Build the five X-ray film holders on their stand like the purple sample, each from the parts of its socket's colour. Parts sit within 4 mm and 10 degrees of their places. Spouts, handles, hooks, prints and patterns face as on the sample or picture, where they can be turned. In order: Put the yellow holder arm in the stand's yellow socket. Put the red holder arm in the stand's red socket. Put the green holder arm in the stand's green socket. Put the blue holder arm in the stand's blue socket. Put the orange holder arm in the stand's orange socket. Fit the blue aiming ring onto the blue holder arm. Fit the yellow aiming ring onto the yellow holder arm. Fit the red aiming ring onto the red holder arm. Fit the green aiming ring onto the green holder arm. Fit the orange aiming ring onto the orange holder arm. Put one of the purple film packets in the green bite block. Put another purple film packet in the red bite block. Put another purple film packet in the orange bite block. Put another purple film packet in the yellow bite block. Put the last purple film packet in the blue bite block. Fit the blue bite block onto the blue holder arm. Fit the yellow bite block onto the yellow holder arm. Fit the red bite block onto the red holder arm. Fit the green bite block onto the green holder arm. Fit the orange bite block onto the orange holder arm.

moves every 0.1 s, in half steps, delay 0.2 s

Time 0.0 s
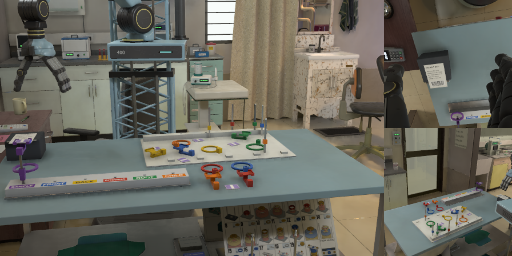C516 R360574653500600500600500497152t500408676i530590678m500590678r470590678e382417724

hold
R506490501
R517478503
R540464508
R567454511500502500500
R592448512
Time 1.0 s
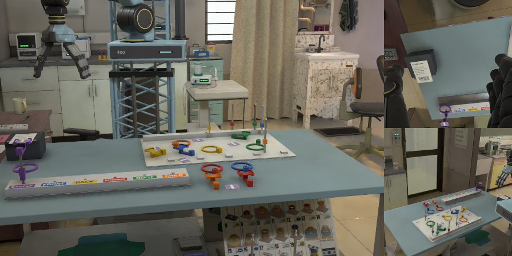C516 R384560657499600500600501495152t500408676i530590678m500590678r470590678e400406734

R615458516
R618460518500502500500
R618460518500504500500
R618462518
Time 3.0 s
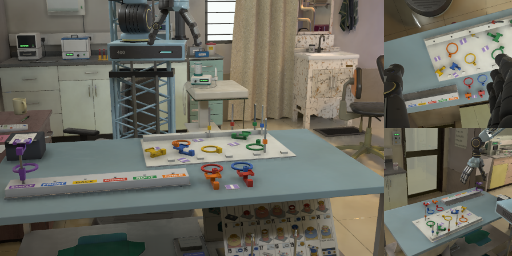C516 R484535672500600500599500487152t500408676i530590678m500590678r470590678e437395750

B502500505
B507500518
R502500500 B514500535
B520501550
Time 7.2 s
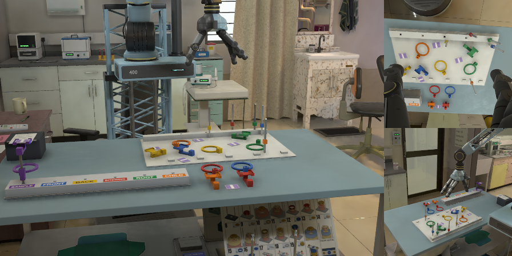C516 R520554674500600500598500517152t500407676i530624657m500590678r470624657e451415735

R498504500500504500500t500508500m500492500
R498506500500504500500t500510500m500490500
R498508500500504498500t500511500m500490500
R498510500500506498500t500509499m500490499
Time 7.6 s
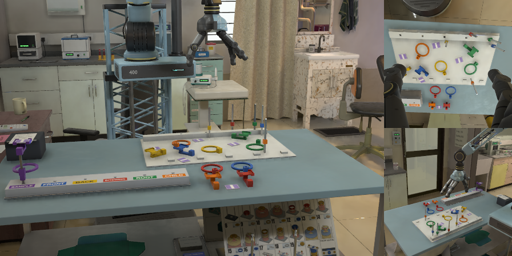C516 R520555674500600500599500515144t500415676i530625657m500582679r470625657e451415735

R498510502500506500500t500508499m500490499
R500512502500506500500t500506499m500489499
R500514500500508498500t500506500m500489500
R498516500500510498500t500507500m500489500
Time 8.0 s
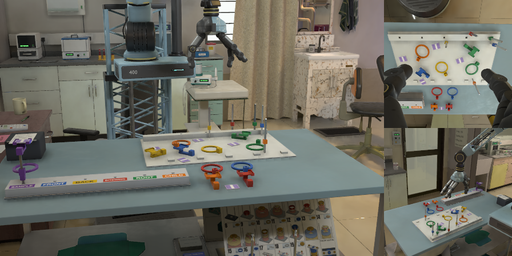C516 R519557675500600500599500512123t500424676i530625657m500571678r470625657e452415734

R496518502500510498500t500508500m500489500
R498520502500510498500t500509500m500489500
R498520502500512498500t500509500m500488500
R498522502500512498500t500509500m500488500
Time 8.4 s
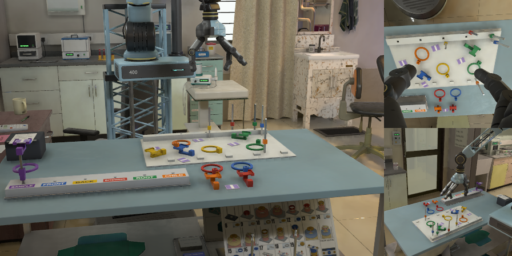C516 R519561675502600500600498504100t500433676i530625657m500556678r470625657e452416731

R498522502500510498500t500509500m500488500
R498522502500510498500t500509500m500488500
R498524500498512498500t500509500m500488500
R498526502498512500500t500509500m500488500
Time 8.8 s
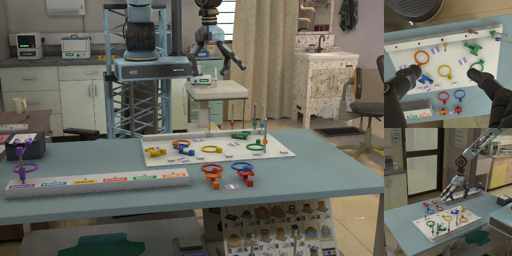C516 R519566675503600500600497496077t500442676i530625657m500542678r470625657e453417729

R498526502500510500500t500510500m500488500
R498526502500510498500t500511500m500490500
R496528500500510498500t500512500m500496500
R496530502500510498500t500512500m500496500
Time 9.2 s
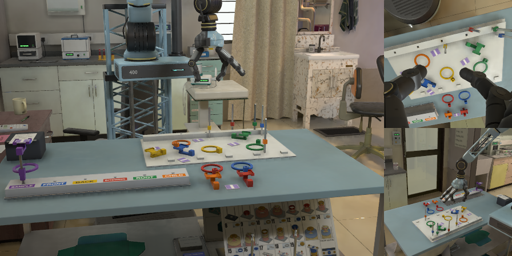C516 R518571675503600500599497488055t500451676i530625657m500530678r470625657e454418726

R498530502500510498500t500512500
R498530502498510498500t500512500
R500530502498508498500t500502499m500497499
R500530502500508500500t500508498i500496504m500486496r500496504
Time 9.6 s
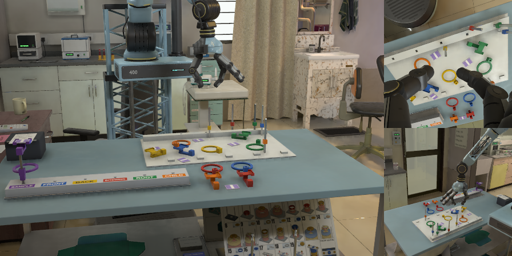C516 R518577675505600499598495481038t500464676i530625657m500525678r470625657e455419722

R498528500500506500500t500502500i500501500m500500501r500501500
R498526500500504498500t500504500m500503501
R498524500500504498500t500503501i500501499r500501499
R500520500
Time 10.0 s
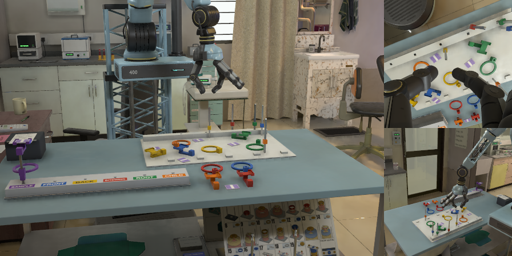C516 R518584676506600499597494476027t500470675i530624658m500521677r470624658e458422716

R502516500i500501499r500501499
R500514502i500502498r500502498
R498512500
R498508500
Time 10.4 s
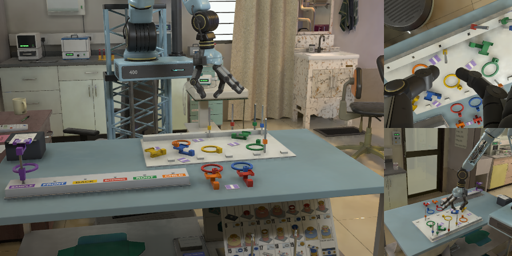C516 R518587676506600499597494475028t500473676i530623659m500524678r470623659e460423714

R500504500
hold
hold
R500516500
R500536500498498500500
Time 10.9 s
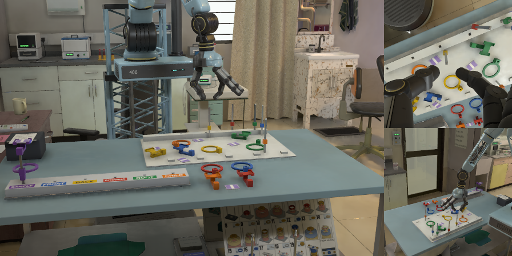C516 R518589676506600499597494475028t500473676i530623659m500524678r470623659e461424712

R500566500500496500500
R498584500500494500500
R498596500
R500594502498496500500
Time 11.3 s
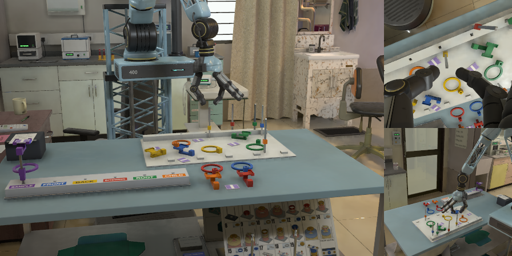C516 R518599676506600499597494476028t500473676i530623659m500524678r470623659e468429703

R500576502
R498554500
R498534500
R500522502
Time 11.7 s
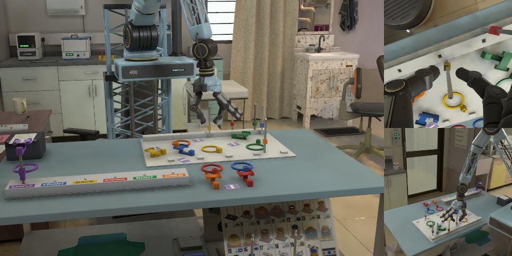C516 R518616676506600499598494479028t500473676i530623659m500524678r470623659e481439694

R500510500
hold
hold
hold
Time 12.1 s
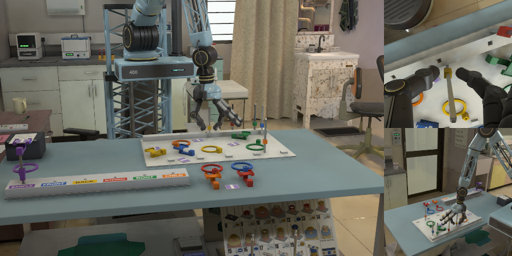C516 R518620675506600498598494479028t500473676i530623659m500524678r470623659e484441693

R502502500t500502500i500502498m500499500r500502498
R502504500t500506500m500495500
Rt500509500m500492500
R500502500m500490500
